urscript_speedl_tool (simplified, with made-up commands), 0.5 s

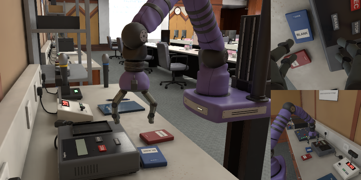R -3 268 728, 0 100 0, -100 0 -3, 88, tips 18 -52 147, 18 52 147, -18 52 147, -18 -52 147. Camera 399, 0 24 97, 100 0 0

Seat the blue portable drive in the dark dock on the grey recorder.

speedl(in_tool([0.024, -0.053, 0.010, 0.01, 0.01, -1.61]), a=5)
rq_move(0)
set_thumb([0.000, -0.033, 0.000])
set_index([0.000, 0.032, 0.000])
set_middle([0.000, 0.032, 0.000])
set_ring([0.000, -0.032, 0.001])
